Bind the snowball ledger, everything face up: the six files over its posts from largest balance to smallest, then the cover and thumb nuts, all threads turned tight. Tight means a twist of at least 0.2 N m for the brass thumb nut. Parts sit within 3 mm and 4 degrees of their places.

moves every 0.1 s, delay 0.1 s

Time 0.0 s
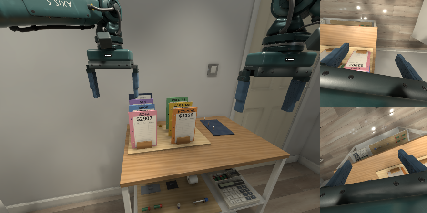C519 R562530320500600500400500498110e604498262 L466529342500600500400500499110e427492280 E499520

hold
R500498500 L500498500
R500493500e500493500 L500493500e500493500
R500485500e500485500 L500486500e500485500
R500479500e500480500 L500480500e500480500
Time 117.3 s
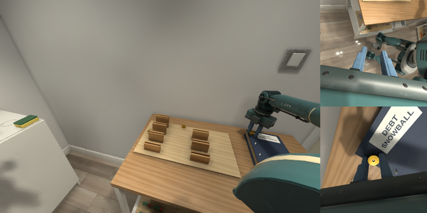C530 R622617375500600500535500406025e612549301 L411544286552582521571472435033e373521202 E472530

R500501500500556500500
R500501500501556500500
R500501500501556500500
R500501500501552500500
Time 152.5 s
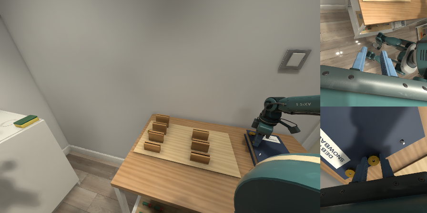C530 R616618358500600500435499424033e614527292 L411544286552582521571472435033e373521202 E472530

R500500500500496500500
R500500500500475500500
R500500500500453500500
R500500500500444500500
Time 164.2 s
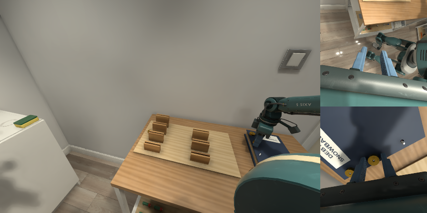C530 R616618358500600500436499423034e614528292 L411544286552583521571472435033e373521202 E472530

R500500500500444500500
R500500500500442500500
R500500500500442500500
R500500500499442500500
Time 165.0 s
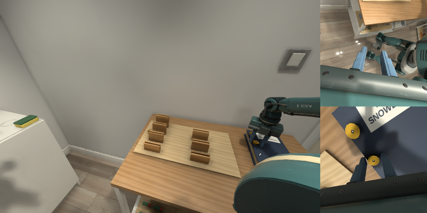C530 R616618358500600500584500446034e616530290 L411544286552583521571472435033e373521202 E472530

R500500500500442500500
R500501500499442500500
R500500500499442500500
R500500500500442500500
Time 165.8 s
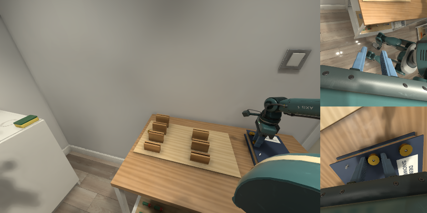C530 R616617358500600500534500594034e617533289 L411544286552582521571472435033e373521202 E472530

R500500500499441501500
R500500500500443500500
R500500500500454500500e502504497
R500500500500467500466
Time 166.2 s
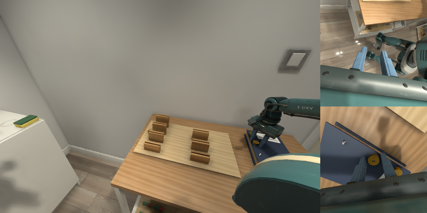C530 R616617358500600500449500586034e617533289 L411544286552583521571472435033e373521202 E472530

R500500500500482500500
hold
hold
R500499500500504500500
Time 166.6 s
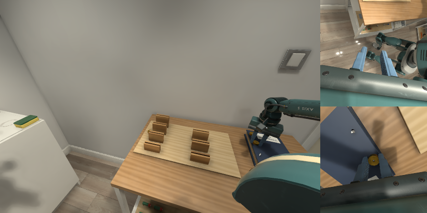C530 R616618358500600500424500565023e618535288 L411544286552583521571472435033e373521202 E472530

R500499500500524500500
R500500500500545500500
R500500500500554500500
R501500500500555500500
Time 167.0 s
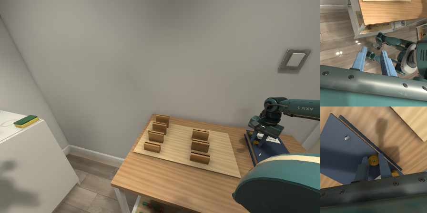C530 R616618358500600500452500588023e617534288 L411544286552582521571472435033e373521202 E472530

R500500500500556500500
R500500500501556499500
R500500500501556499500
R500500500501556500500e500499499
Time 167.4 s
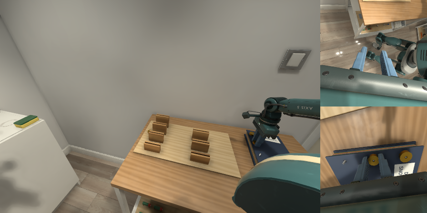C530 R616618358500600500535501594023e617533289 L411544286552583521571472435033e373521202 E472530

R500500500501556500500
R500500500501555500500
R500500500500555499500
R500500500500556499500
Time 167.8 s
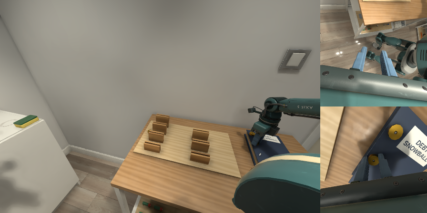C530 R616618358499600500594501535023e617532289 L411544286552582521571472435033e373521202 E472530

R500500500500556499500
R500500500501556499500
R500500500501556499500e500499500
R500500500500555500500
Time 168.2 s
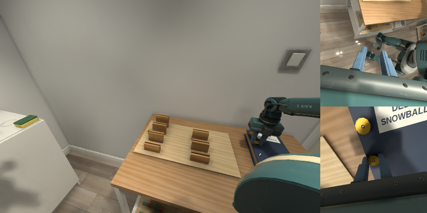C530 R616618358499600500588500452023e616531290 L411544286552583521571472435033e373521202 E472530

R500499500500555500500
R500500500500556500500
R500500500500556500500
R500499500501556500500
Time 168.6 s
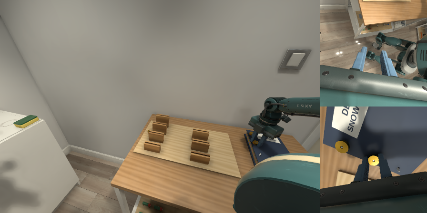C530 R616618358499600500521500402023e615530291 L411544286552583521571472435033e373521202 E472530

R500499500501556499500
R500500500500552499500
R500499500500532500500e500500500
R500499500500511500500
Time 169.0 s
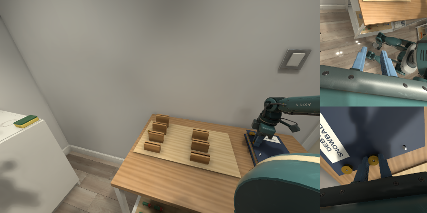C530 R616618358500600499442499419023e614528292 L411544286552583521571472435033e373521202 E472530

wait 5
R500498500
hold
hold
R500498500500500500511
hold
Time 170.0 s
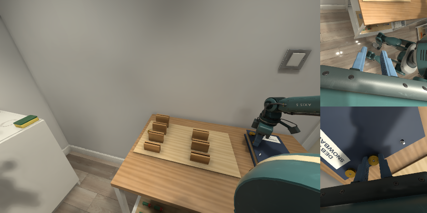C530 R616618358499600499434499425023e614528291 L411544286552583521571472435033e373521202 E472530

hold
hold
R500501500500487500500
R500501500500463500500
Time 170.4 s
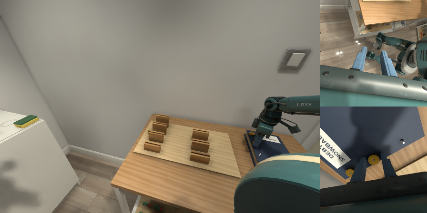C530 R616617358500600500436499423034e614528291 L411544286552583521571472435033e373521202 E472530

R500501500500447500500
R500500500500442500500
R500500500500442500500
R500500499499442500500
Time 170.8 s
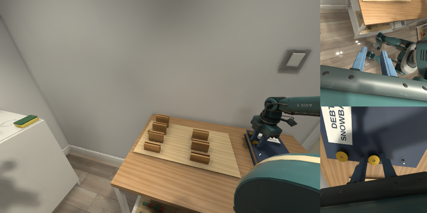C530 R616617358500600500510500401034e615529291 L411544286552582521571472435033e373521202 E472530

R500500500499441500500
R500500500500441500500
R500500500500442500500e503506496
R500500500500442500500
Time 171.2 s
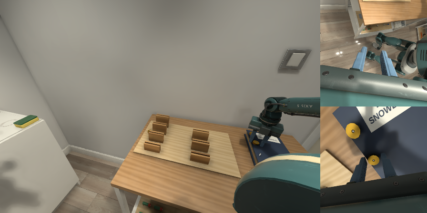C530 R616617358500600500584500446034e616530290 L411544286552582521571472435033e373521202 E472530

R500500500500442500500
R500500500499442500500
R500500500499442500500
R500500500500442500500
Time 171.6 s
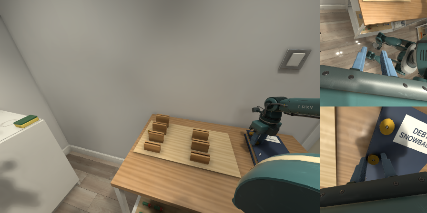C530 R616617358500600500595500532034e617532289 L411544286552582521571472435033e373521202 E472530

R500500500500442500500
R500500500499442500500
R500501500499442500500
R500500500500442501500
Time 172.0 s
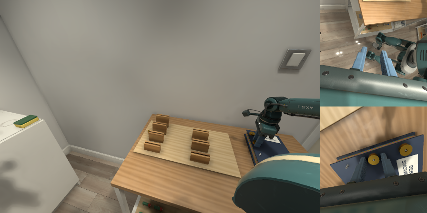C530 R616617358500600500534500594034e617533289 L411544286552582521571472435033e373521202 E472530

R500500500500441501500
R500500500499441500500
R500500500499448500500
R500500500500460500500e502505498
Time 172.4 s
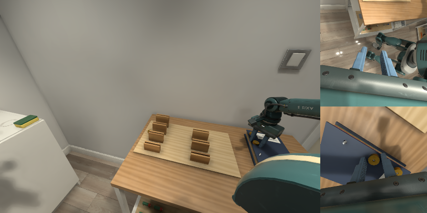C530 R616617358499600500449500586034e617534289 L411544286552583521571472435033e373521202 E472530

R500500500500475500495
R500500500500489500500
R501500500500497500495
R500500500500500500500
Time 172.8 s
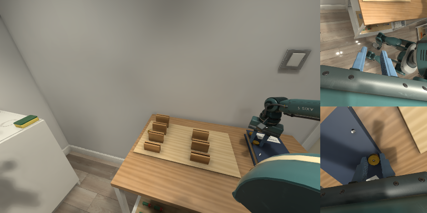C530 R616617358500600500424500565026e618535288 L411544286552583521571472435033e373521202 E472530

R500500500500501500495
hold
R500500500500500500495
hold
R500500500500513500500
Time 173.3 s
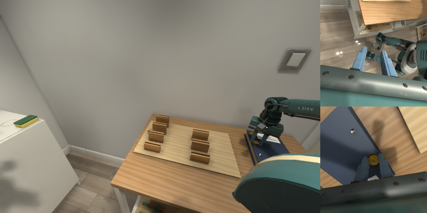C530 R616617358499600500424500565023e618535288 L411544286552582521571472435033e373521202 E472530

R500500500500535500500
R500500500500549500500
R500500500500554500500
R500500500500555499500
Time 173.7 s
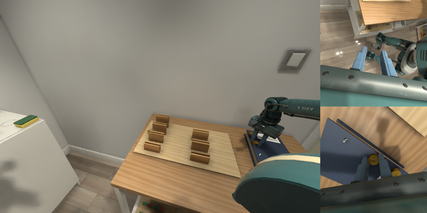C530 R616617358499600500461500592023e617534288 L411544286552582521571472435033e373521202 E472530

R500500500500554499500
R500500500501554500500
R500500500501554500500
R500500500501555500500
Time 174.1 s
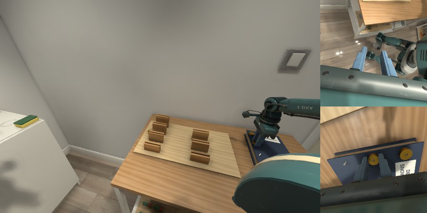C530 R616618358499600500542501591023e617533289 L411544286552583521571472435033e373521202 E472530

R500501500500555499500e500501500
R500501500500554499500
R500501500501554500500
R500501500501555500500
